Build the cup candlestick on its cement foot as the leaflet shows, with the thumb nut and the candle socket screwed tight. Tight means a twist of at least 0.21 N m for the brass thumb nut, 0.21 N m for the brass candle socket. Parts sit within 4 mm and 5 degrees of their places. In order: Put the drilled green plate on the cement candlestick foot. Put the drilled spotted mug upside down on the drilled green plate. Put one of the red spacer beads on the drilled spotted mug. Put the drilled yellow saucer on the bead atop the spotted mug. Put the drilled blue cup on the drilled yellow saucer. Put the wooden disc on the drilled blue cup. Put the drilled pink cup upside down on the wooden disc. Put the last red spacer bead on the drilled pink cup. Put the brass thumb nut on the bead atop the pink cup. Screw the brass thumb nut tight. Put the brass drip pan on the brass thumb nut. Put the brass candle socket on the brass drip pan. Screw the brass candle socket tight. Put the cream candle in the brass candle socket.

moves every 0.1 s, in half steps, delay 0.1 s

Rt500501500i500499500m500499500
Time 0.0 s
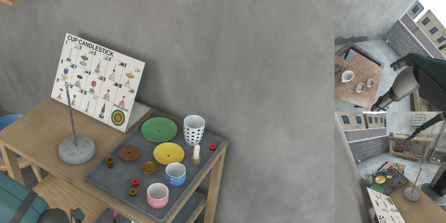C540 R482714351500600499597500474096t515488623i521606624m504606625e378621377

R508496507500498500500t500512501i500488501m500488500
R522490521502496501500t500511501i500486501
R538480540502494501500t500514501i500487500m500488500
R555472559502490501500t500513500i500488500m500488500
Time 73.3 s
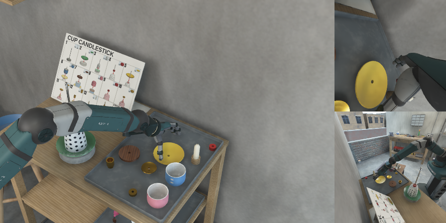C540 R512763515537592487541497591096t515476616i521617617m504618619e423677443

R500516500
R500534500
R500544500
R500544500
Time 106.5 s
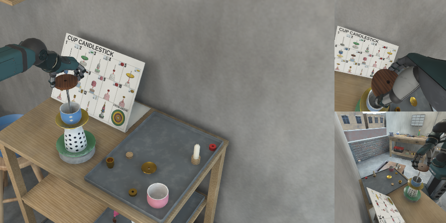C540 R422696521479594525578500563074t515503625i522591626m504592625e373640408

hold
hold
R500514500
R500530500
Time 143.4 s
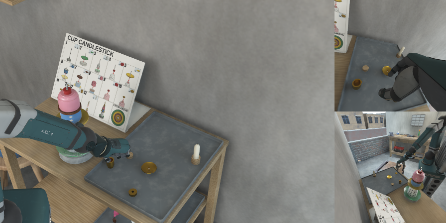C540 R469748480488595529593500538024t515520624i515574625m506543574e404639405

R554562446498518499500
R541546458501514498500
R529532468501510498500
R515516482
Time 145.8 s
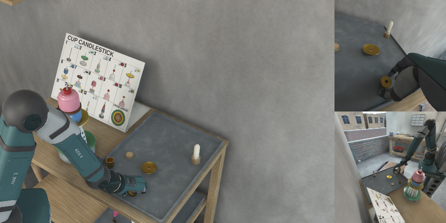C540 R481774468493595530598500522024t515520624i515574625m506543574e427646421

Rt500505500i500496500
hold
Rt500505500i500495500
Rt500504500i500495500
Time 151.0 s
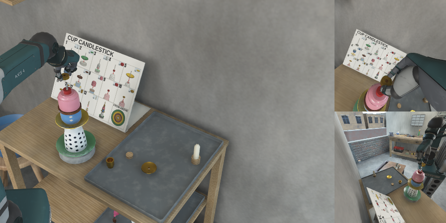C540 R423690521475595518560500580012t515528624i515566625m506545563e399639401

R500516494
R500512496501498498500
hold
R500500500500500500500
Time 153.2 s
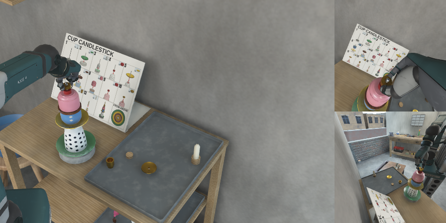C540 R423699520476595518559499581012t516528624i515566625m506545563e399639401

R500504500
hold
Rt500509498i501491498
Rt500503499i500497499
Rt500499500i500501500
Rt500497500i500503500
Rt500495500i500505500
Rt499493500i500506500m500499505
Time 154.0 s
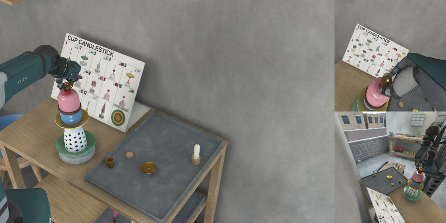C540 R423700520476595518559500581015t516526624i515568625m506545563e399639401

Rt499495500m500498507
Ri500502500m500498508
Rm500500506
R500498500500508506500m500501504
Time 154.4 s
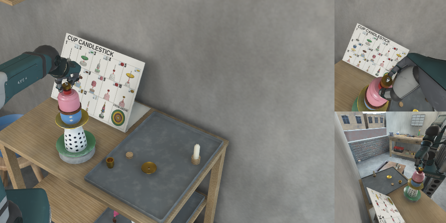C540 R423700520476595518559500581023t516520624i515573625m506543569e399639401

R501498498501520515500m500500502
R503500499500530523500m500501502
R503500499500536530500
R503500499500538530500
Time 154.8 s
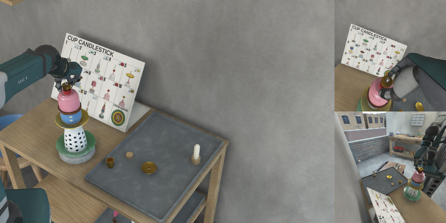C540 R423700520467592522571508570023t515520624i515573625m506543574e400639402

R503500497500536528500
R503500497501528522500
R501500496499520515500
R501500498499510508500
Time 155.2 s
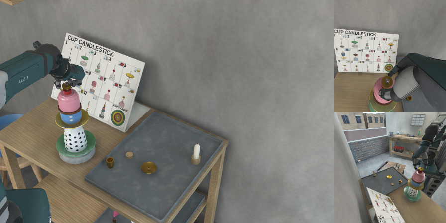C540 R423699520458585530582521553024t515520624i515574625m506544574e400639402

hold
hold
R500498504488482491500
R499496508475460482500
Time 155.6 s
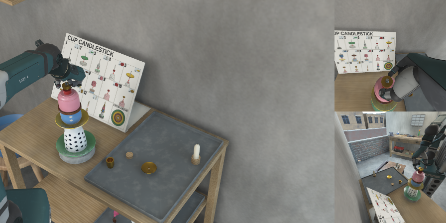C540 R423699520456584532583524549024t515520624i515574625m506544574e400639402

R497498514464432470500
R493498512463408463500
R489498511470396459500
R486498508479392458500
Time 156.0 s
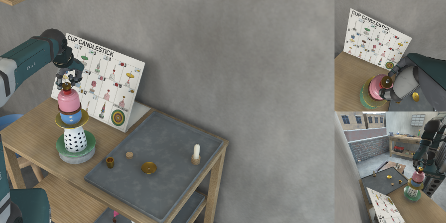C540 R423699521470595494559524577024t515520624i515574625m506544574e403640414

R484498503488390457500
R484500498495392456500t500504500i500495500
R484502496506392451500
R486502493513398449500t500504500i500495500
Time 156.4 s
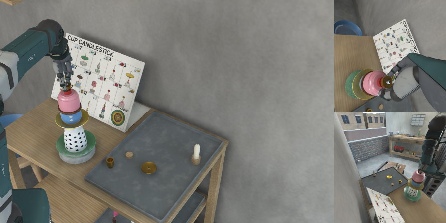C540 R423699521515596477493524597023t515521624i515573625m506544574e403641418

R489502489517420455500t500503500i500495500
R493502491516448468500t500503500
R498500499502490494500t500503500i500500499
R502498505489530519500t500499500i501497499
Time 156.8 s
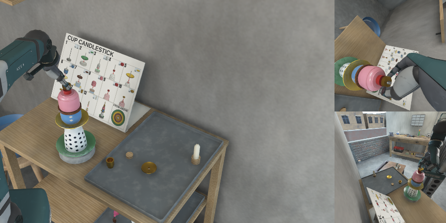C540 R422699521550586508447524581016t516525624i515569626m506544574e400639408

R507498509483566539500t500503499i501492498m500500499
R510498508484592548500t500508498i501489498m500500497
R513498505492604550500t500507499i501491499
R516498502500610547500t501504499i501494499m500500497
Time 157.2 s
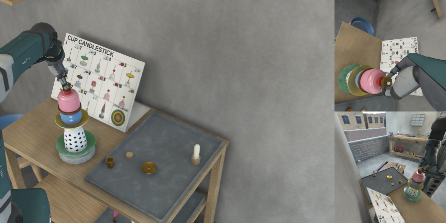C540 R422699521526595483478524595014t515526624i515566625m506544573e402640417

R515498495509610544500i500495499m500500497
R514500492516610542500t502505499i501494498m500500497
R511502487527606542500t502506499i501493498m500500497
R510502485534600540500t501505499i500494498
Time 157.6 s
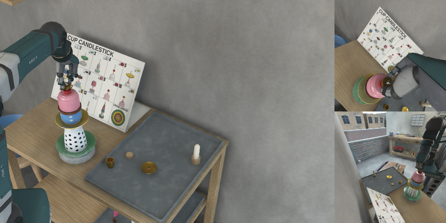C540 R423699521478596485546524586014t515526624i515566625m506544569e403640416

R506502483536580535500t501501500i500498500m500500501
R505504487530552524500t500498500i500501500
R502502494507510505500t500496500i500502500
R500500504481470487500t500494500i500503500
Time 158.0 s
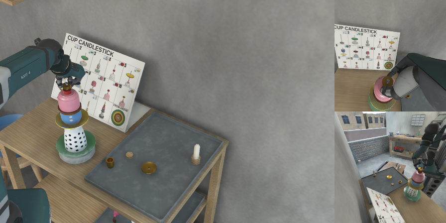C540 R423699521457586527581524553014t515526624i516568625m506544569e400639404

R498498512468434471500t500497500i500502500
R495498513465410461500i500503500m500500501
R490498509470396459500t500499500m500500503
R486498508477392457500t500499501m500500504
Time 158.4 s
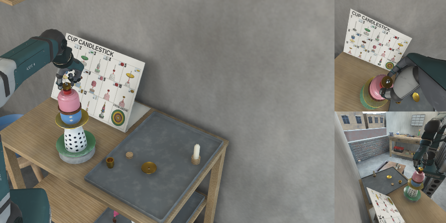C540 R423699521470595495559523577021t515522624i516571625m506544569e403640413

R486498503486390456500
R485500499495390456500t501504501i500495500m500500502
R484502496506394451500t501505500
R486502493513400449500t500506500m500500501
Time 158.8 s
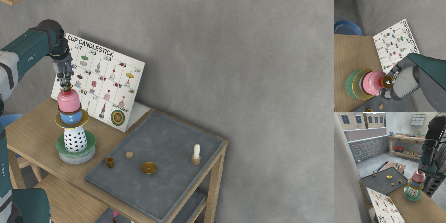C540 R423699521516596477493524597021t515522625i516572625m506544573e403641418

R489502489517420455500t500502500i500499500
R492502493516446468500t500505499i500495499m500500499
R496500499503488493500t501509498i501490498m500500497
R502498505489530519500t501511497i501489497
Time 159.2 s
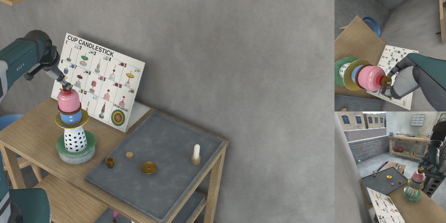C540 R422699521551586509446524581014t515526624i515568625m506544573e401639408

R507498509483568541500m500500497
R512496509484592549500t501512497i501489497m500500497
R512498507492604550500m500500497
R514498503500608547500m500500497
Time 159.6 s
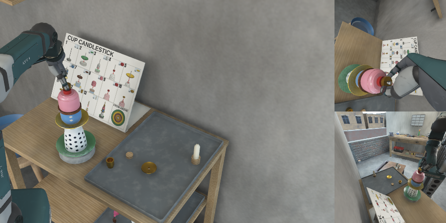C540 R422699521526595482478524595013t515527624i515567625m507544570e402640417

R514498497509610544500
R514500492516610542500m500500497
R511500489527606542500
R509502486534600540500t502509498i501492498
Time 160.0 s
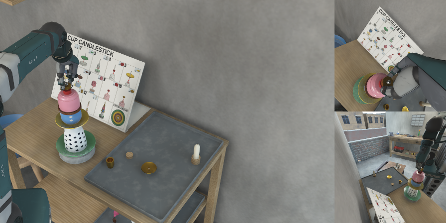C540 R423699521473596490553524581013t514527624i515567625m507544566e402640413

R507502486536580535500t501503500i500497500m500500501
R504502489530552524500t500498500i500501500m500500502
R501502496507510505500t500496500i500502500
R500500504481470487500t500494500i500504500
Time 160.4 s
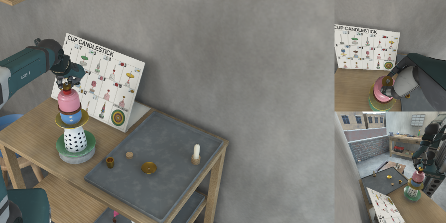C540 R423699520457586528582524552015t514526624i515569625m507544567e400639404

R498498510466434470500
R495498513463410463500i500502500m500500501
R491498512469396458500t501498500m500500504
R488500508479392458500i500501500m500500505
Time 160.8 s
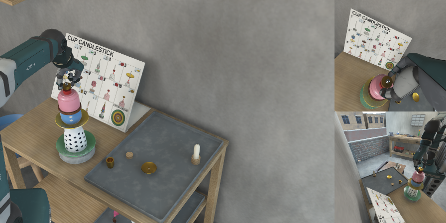C540 R423699521470595494559523578021t514521624i515572625m507544567e403640413

R484498503488390457500m500500505
R484500498495390456500t501506500i500495500m499500504
R485500494506392451500t500505500i500495500
R486502491513400449500t500505500i500495500m500500501
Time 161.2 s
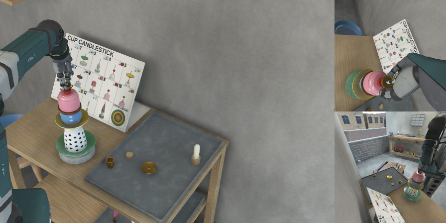C540 R423699521516596477493524597021t515521624i515572625m506544573e403641418

R489502489517420455500t501500500i500499500
R492502493517444466500t501504499i501495499m500500499
R495502496511470481500t501508498i502490498m500500497
Ri501491498
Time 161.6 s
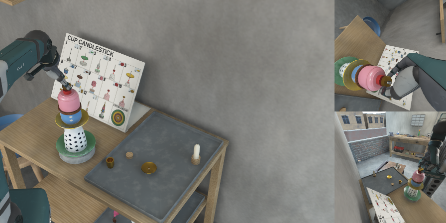C540 R422699521551586508446524581016t515525624i515569625m506543574e400639408

Rt500508498i501491498m500500497
Rm500500497
R500500500499504502500m500500497
R501498503493518514500m500500497
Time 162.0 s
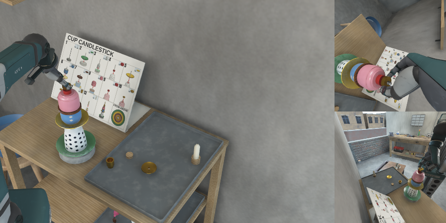C540 R422699521553584512444524579014t515527624i515567625m506544569e400639407

R504496506484540526500m500500497
R507498509483568541500
R512496509484592548500t502510498i501491498m500500497
R513498505492604550500m500500497
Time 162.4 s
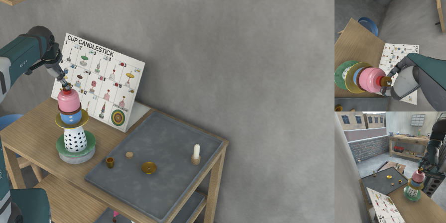C540 R422699521537592491464523590014t514526624i515567625m506544566e402640414

R515498501500608547500t503512498i501490498m500501498
R514498497507610543500m500501498
R513500494516608542500m500501499
R511502489527606542500t503511497
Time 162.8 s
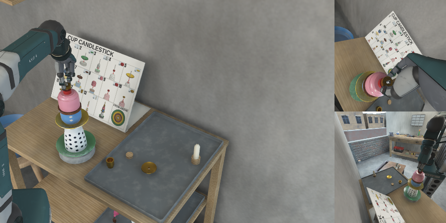C540 R423699521489597479530524592014t514527624i515567625m506544563e403641418

R509502486534602540500t502508498i501492498
R506504485536580535500t501503499i501497499
R504504489530552522500t500498500i500501500
R501502496507510505500t500496500i500503500
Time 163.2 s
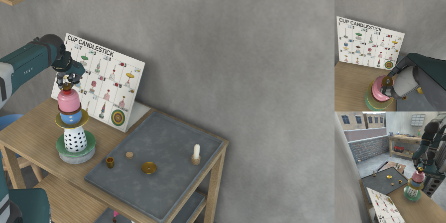C540 R423699521458589519578524558014t514527624i515567625m506545563e401639406

R500500504481472487500t500494500i500504500
R498498512468434471500t500494500i500505499m500499505
R493496512465408461500i500503500m500499506
R490498509469396458500t501499500m500500506
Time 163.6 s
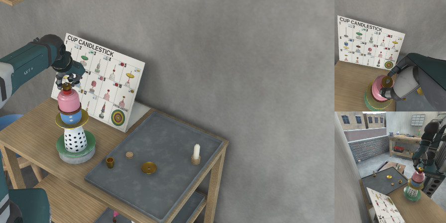C540 R423699521463592507570523567022t514522624i515572625m506544564e402639410

R488500508477392457500m500500506
R486500503488390457500m500500505
R484500498495390456500t500505500i500495500m500500504
R485500494506392451500t500504500
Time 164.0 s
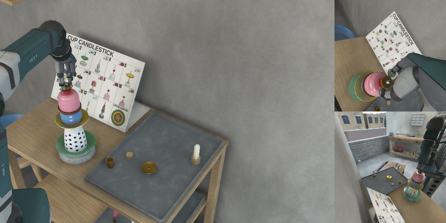C540 R423700521509597476502524597023t515521624i515574625m506544573e403641418

R486502493513400449500t500504500i500494500
R489502489517420455500t500503500i500495500
R492502493516448468500i500499500
R496500499502490494500t500503500
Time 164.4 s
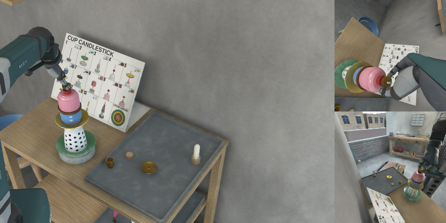C540 R422700521549587505449524583016t515525624i515569626m507544574e401639408

R502498505489530519500i501494499
R509498510483566539500t500506499i501489498m500500498
R512498509484592549500t501510497i501486496m500500497
R513498505492604550500t501511497i501488497m500500497
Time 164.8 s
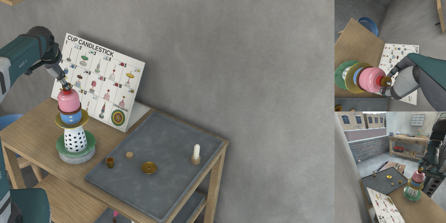C540 R422699521538592491463523590015t515525624i515567626m507544573e402640414

R515500501500608547500t502509498i501490497m500500497
R515500495509610544500t502511497i502489497m500500497
R514500492516610542500m500500497
R511500487527606542500m500500497
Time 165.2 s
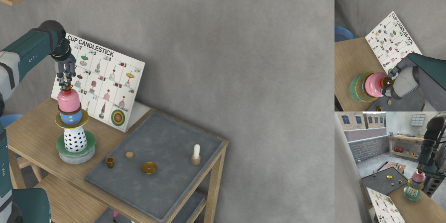C540 R423699521483597482538524589014t515526624i515567625m507544569e403640416

R510502485534600540500t502507499i501491498
R508504484536580535500t500502500i500497500m500500501
R505504487530552524500t499498500i499501500
R502502494507510505500t499496500i500503500
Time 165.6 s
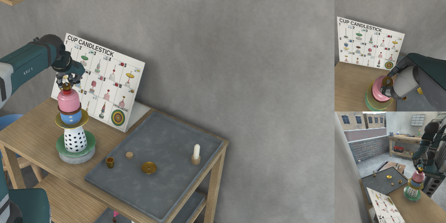C540 R423699521458587524580524555014t516527624i515568626m507544567e400639404

R501500503481470487500t499494500i500503499
R498500512466434470500t499496500
R493498512465410463500t500498500
R489498511470396459500i500502500m500500503
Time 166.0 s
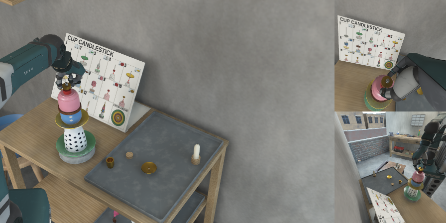C540 R423700521463593507570523567021t514522624i515571625m507544568e402639410

R488498508479392458500t501499500m500500504
R486498503488390457500t501499501m500500504
R484500498495390456500t501504501i500497501m499500503
R485500494506392451500
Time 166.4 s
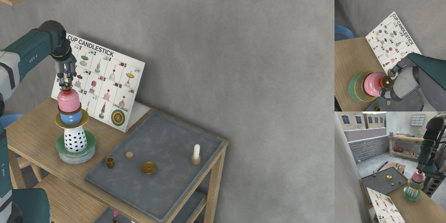C540 R423699521503597476511524597022t515521624i515573625m507544572e403641419

R486502493513398449500t500505500i500495500
R488502491517420455500t500502499i500497499m500500501
R492502493516448468500t500505499i500493499m500500499
R498500499503490493500t500509498i501490498m500500497
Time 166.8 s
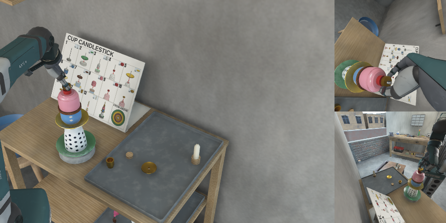C540 R422699521546589501452524584016t516526624i515569625m506544574e401639411

R502498505489530519500t500512497i501487497
R507498509483566541500m500500497
R510498508484592549500t501512497m500500497
R513498505492604550500i502489497m500500497
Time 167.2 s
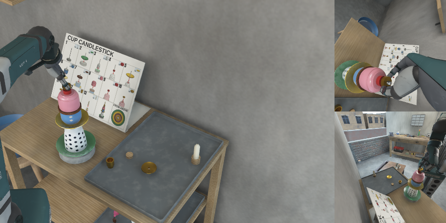C540 R422699521538592491463523590013t515527624i515567625m506544571e402640414

R515498501500608547500m500500497
R514500497509610544500m500500497
R514500492516610542500
R511502489527606542500m500500497
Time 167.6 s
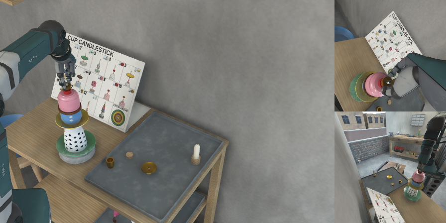C540 R423699521489597479530524592013t514527624i516566625m506544567e403641418

R509504486534600540500t503508498i501492498
R507502486536580535500t501503500i500497500m500500501
R504504489531556525500t500498500i500501500
R503502493519528513500t500496500i500503500
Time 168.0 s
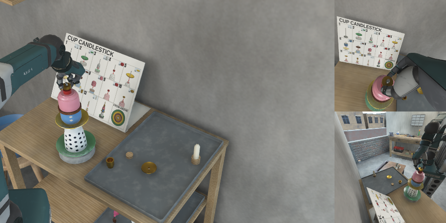C540 R423699521458589520578524558013t514528624i516567625m506544564e401639406

R503502497507510505500t500495500i500504500
R503500499
Rt500497500i500502500m500500502
Rt501497500m500500505
